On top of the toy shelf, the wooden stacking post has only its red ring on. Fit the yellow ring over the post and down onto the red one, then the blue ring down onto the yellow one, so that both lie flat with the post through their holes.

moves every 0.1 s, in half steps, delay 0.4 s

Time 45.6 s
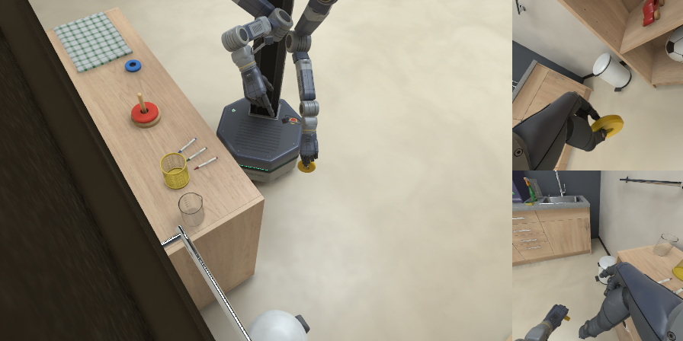C557 R522731469555583506502505400069t515489623i515604624m506543575r490540566l479539559e527717553 L568827472521596484519512597005t516467624i516440625m507455563r490457556l478458551e553753576

L493436507480522523500e481494494
L490436508480524521500e481496484
L490438508480524521500e482498476
L490442508480522523500e487500469
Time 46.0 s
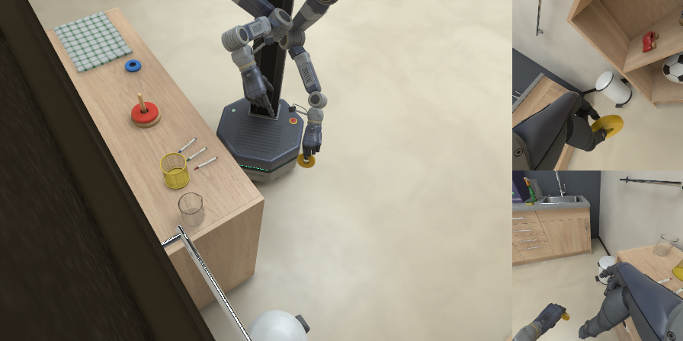C557 R522731469555583506502505400069t515489623i515604624m506543575r490540566l479539559e527717553 L566814473504595469530529591005t516467624i516440625m507455563r490457556l478458551e545749579

L488444508480522523500e496502469
L488446508480524523500e502506468
L489446506480524523500e507508465
L487446506480524523500e510508467
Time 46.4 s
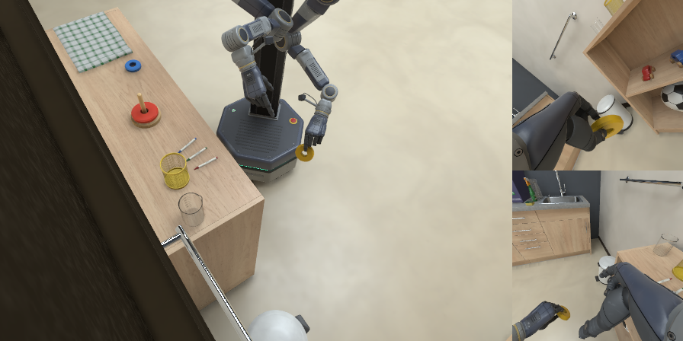C557 R522731469555583506502505400069t515489623i515604624m506543575r490540566l479539559e527717553 L564802474486589457538545581005t516467624i516440625m507455563r490457556l478458551e541749576

R500498502 L484446507480524523500e514506470
L484446507480524523500e517508473
L485446505480522523500
L483444505481522523500
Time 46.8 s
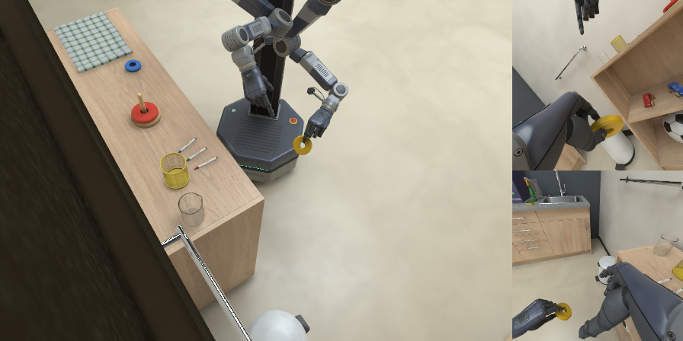C557 R522731469555583506502505400069t515489623i515604624m506543575r490540566l479539559e527717553 L561790475464578448541563566005t516467624i516440625m507455563r490457556l478458551e540749569

L479444504482524521500
L477444504480522521500
L475444502480522523500
L474440499480522523500
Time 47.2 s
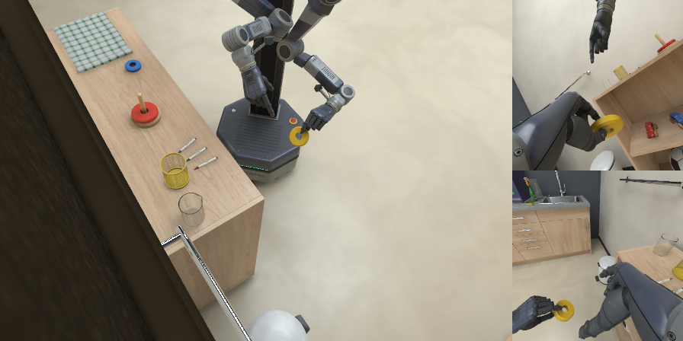C557 R522731469555583506502505400069t515489623i515604624m506543575r490540566l479539559e527717553 L557777475443562446539578548005t516467624i516440625m507455563r490457556l478458551e544751563

L470438498480522523500e568512517
L464434497478522522500
L458434496480522521500
L457438492482518519500
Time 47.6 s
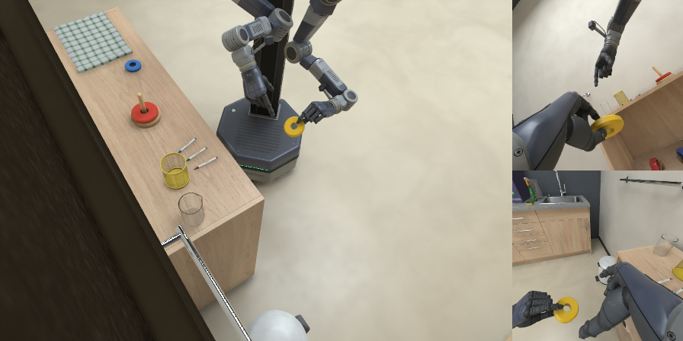C557 R522731469555583506502505400069t515489623i515604624m506543575r490540566l479539559e527717553 L551763476423541450531591527005t516467624i516440625m507455563r490457556l478458551e555754564

L459448490487512516500
L467460490494506509500
L477474494
hold
